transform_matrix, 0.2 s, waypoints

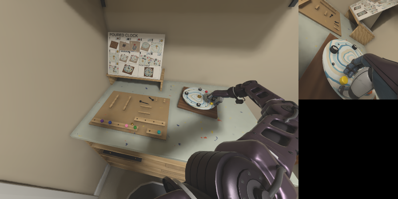R 271 -653 59, 7 2 -100, 97 24 8, 26, tips 13 20 104, 21 59 105, 5 59 106, -8 34 51, -18 33 47. Base. Head -34 44. Camera 118 -49 530, 60 -40 -69, -56 -83 0
matrix: -0.245 0.967 0.074 0.271 0.969 0.245 0.017 -0.653 -0.002 0.076 -0.997 0.059; gripper: 0.026; thumb: 0.013 0.020 0.104; index: 0.021 0.059 0.105; middle: 0.005 0.059 0.106; ring: -0.008 0.034 0.051; little: -0.018 0.033 0.047
base: 0.000 0.000 0.000
head: -0.591 0.760

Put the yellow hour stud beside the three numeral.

matrix: -0.250 0.965 0.074 0.272 0.968 0.250 0.018 -0.650 -0.001 0.076 -0.997 0.068; gripper: 0.029; thumb: 0.013 0.017 0.104; index: 0.020 0.058 0.105; middle: 0.006 0.058 0.106; ring: -0.008 0.034 0.054
